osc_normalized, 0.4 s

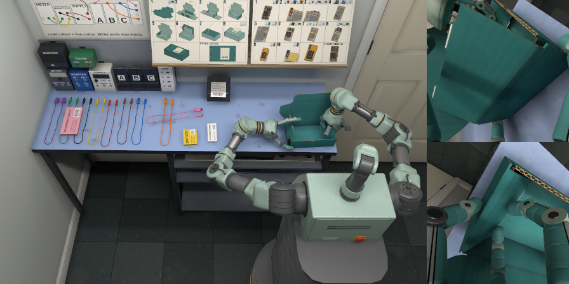R 539 -79 847, 0 3 -100, -5 100 3, 38, tips 0 -31 147, 19 11 145, -24 14 147. L 532 96 859, 8 -97 -24, -86 5 -51, 142, tips 0 83 145, 74 -43 143, -71 -42 144. Base. Camera -622 443 2421, 57 1 -82, 1 -100 -1

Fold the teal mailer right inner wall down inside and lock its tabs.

[0.000, 0.004, 0.004, -0.012, -0.002, 0.001, 0.49, 0.000, 0.016, -0.003, 0.030, 0.019, 0.013, 0.000, 0.000, 0.000, 0.000, 0.000, 0.000, 0.000, 0.000, 0.000, -0.92, 0.000, 0.000, 0.000, 0.000, 0.000, 0.000, 0.000, 0.000, 0.000, 0.000, 0.000, 0.000]
